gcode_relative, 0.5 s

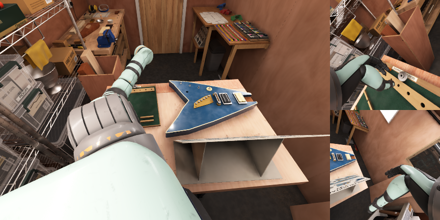R 340 38 574, 0 0 -100, 100 0 0, 81, tips 13 -10 103, 18 89 104, 3 90 105. L 205 765 88, 0 0 -100, 71 -70 0, 26, tips 13 -20 105, 20 -58 106, 6 -59 106. Base. Head 60 49. Camera 32 71 605, 32 57 -75, 87 -50 0

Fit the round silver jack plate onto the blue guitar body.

T1 G91 G1 X0.1 Y0.2 Z0.0
T2 G91 G1 X-6.1 Y0.4 Z-20.9 A-0.1 B0.0 C-0.2 S40.1
T2 M100 (thumb) 0.0 0.9 0.0
T2 M100 (index) 0.0 -1.7 0.0
T2 M100 (middle) 0.0 -1.0 0.0
